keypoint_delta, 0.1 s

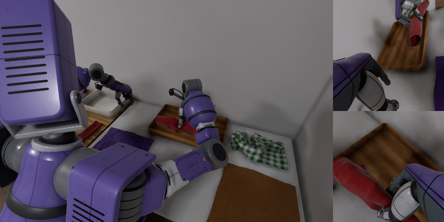R 54 585 639, -21 87 -44, 15 47 87, 15, tips 18 25 125, 21 58 125, 4 51 128, -13 49 122. L -232 536 765, 0 100 0, -96 0 -27, 21, tips 15 -21 124, 15 -72 125, 6 -44 74, -10 -40 66. Base. Camera 1468, -2 61 79, 100 3 0

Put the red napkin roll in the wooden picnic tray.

R509503515497494497492483471t498518496i499493497m501491496r500499500 L500500500504500501495500499t500500500i500500500m500500500r500500500 B500500500
